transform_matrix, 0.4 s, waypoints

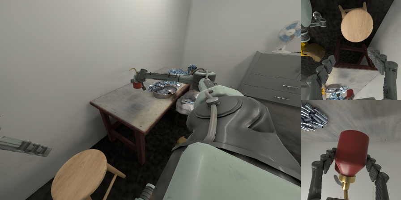R 668 -683 694, 69 -53 -50, 61 79 1, 76. L 501 -17 745, 15 -31 -94, 90 44 0, 90. Camera 119 -74 1021, 47 -70 -54, -83 -56 0
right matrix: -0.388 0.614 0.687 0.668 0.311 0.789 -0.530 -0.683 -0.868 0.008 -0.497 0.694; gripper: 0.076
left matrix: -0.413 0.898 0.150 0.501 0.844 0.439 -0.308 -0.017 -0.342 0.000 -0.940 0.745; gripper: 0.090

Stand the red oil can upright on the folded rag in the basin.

right matrix: -0.348 0.709 0.613 0.554 0.356 0.705 -0.613 -0.775 -0.867 0.006 -0.498 0.693; gripper: 0.065
left matrix: -0.412 0.898 0.152 0.501 0.844 0.439 -0.307 -0.017 -0.343 0.001 -0.939 0.745
